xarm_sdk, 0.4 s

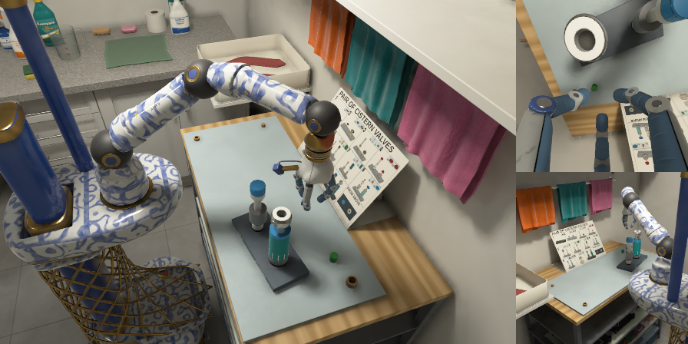R 528 -313 1104, -1 -1 -100, 66 75 -1, 36, tips 0 -26 147, 22 13 146, -22 13 146. Base. Camera 195 -870 1815, 23 68 -70, 95 -32 0
arm.set_servo_cartesian([527.7, -313.4, 1103.9, -179.2, 0.1, 138.6])
arm.set_gripper_position(217)
arm.move_thumb(0.0, -26.4, 146.6)
arm.move_index(22.2, 13.2, 146.5)
arm.move_middle(-22.5, 13.3, 146.4)
base.move(0.0, 0.0, 0.0)

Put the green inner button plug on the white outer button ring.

arm.set_servo_cartesian([527.5, -314.9, 1103.6, -179.3, 0.1, 138.6])
arm.set_gripper_position(220)
arm.move_thumb(0.0, -26.9, 146.9)
arm.move_index(22.5, 13.5, 146.6)
arm.move_middle(-22.8, 13.5, 146.5)
base.move(-1.4, -47.8, -0.1)
